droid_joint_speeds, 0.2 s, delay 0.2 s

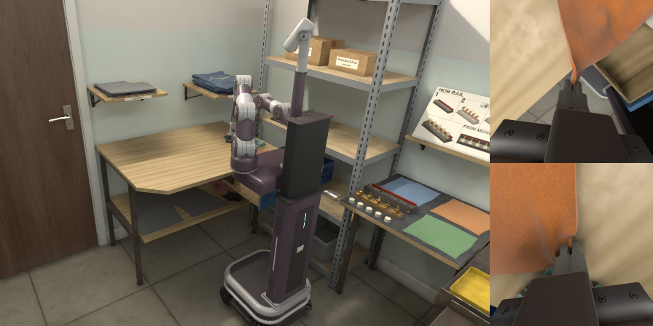R joints 0 62 9 60 -4 52 -132, 575 -198 816, -6 -6 -100, 70 70 -8, 5. L joints -31 14 27 110 -3 26 -21, 358 19 911, 5 0 -100, -82 -57 -4, 3. Torso joints 679. Base. Camera -1100 1169 1744, 69 -58 -43, -62 -78 6

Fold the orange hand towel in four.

[-0.04, -0.41, 0.17, 0.43, 0.12, -0.29, 0.06, 0.93, 0.03, -0.02, 0.00, 0.03, 0.01, 0.00, -0.08, 1.00, 0.000, 0.000, 0.000, 0.00]
